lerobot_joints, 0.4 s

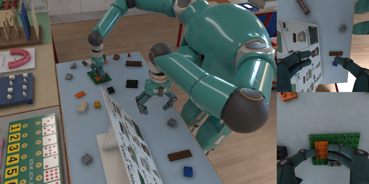R joints 76 74 -79 97 86 -66 117, 474 -332 15, 0 2 -100, 23 -97 -2, 24, tips 0 -23 130, 12 18 131, -12 18 131. L joints 102 71 -74 132 -81 84 -104, 352 161 202, 0 0 -100, -99 13 0, 56, tips 0 37 134, 12 -36 136, -12 -36 136. Torso joints 450. Base. Camera 618 707 804, -26 -71 -65, -95 32 3
{"right_j1.pos": 75.6, "right_j2.pos": 74.2, "right_j3.pos": -79.1, "right_j4.pos": 97.2, "right_j5.pos": 85.8, "right_j6.pos": -65.7, "right_j7.pos": 117.5, "right_grip.pos": 19, "right_thumb_x.pos": 0.0, "right_thumb_y.pos": -23.2, "right_thumb_z.pos": 129.9, "right_index_x.pos": 11.5, "right_index_y.pos": 18.0, "right_index_z.pos": 130.8, "right_middle_x.pos": -11.5, "right_middle_y.pos": 18.0, "right_middle_z.pos": 130.8, "left_j1.pos": 101.7, "left_j2.pos": 71.1, "left_j3.pos": -74.3, "left_j4.pos": 132.0, "left_j5.pos": -81.0, "left_j6.pos": 84.3, "left_j7.pos": -104.0, "left_grip.pos": 44, "left_thumb_x.pos": 0.0, "left_thumb_y.pos": 37.2, "left_thumb_z.pos": 134.5, "left_index_x.pos": 11.5, "left_index_y.pos": -36.0, "left_index_z.pos": 135.8, "left_middle_x.pos": -11.5, "left_middle_y.pos": -36.0, "left_middle_z.pos": 135.8, "t1.pos": 450.4, "forward.pos": 0.0, "left.pos": 0.0, "turn_left.pos": 0.0}

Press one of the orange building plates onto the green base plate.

{"right_j1.pos": 75.0, "right_j2.pos": 74.1, "right_j3.pos": -79.3, "right_j4.pos": 97.4, "right_j5.pos": 85.2, "right_j6.pos": -65.0, "right_j7.pos": 117.6, "right_grip.pos": 7, "right_thumb_x.pos": 0.0, "right_thumb_y.pos": -20.2, "right_thumb_z.pos": 128.1, "right_index_x.pos": 11.5, "right_index_y.pos": 14.9, "right_index_z.pos": 129.5, "right_middle_x.pos": -11.5, "right_middle_y.pos": 14.8, "right_middle_z.pos": 129.6, "left_j1.pos": 101.7, "left_j2.pos": 71.0, "left_j3.pos": -74.3, "left_j4.pos": 132.0, "left_j5.pos": -81.0, "left_j6.pos": 84.3, "left_j7.pos": -103.9, "left_grip.pos": 45, "left_thumb_x.pos": 0.0, "left_thumb_y.pos": 37.2, "left_thumb_z.pos": 134.2, "left_index_x.pos": 11.5, "left_index_y.pos": -35.8, "left_index_z.pos": 136.3, "left_middle_x.pos": -11.5, "left_middle_y.pos": -35.8, "left_middle_z.pos": 136.3, "t1.pos": 450.4, "forward.pos": 0.0, "left.pos": 0.0, "turn_left.pos": 0.0}
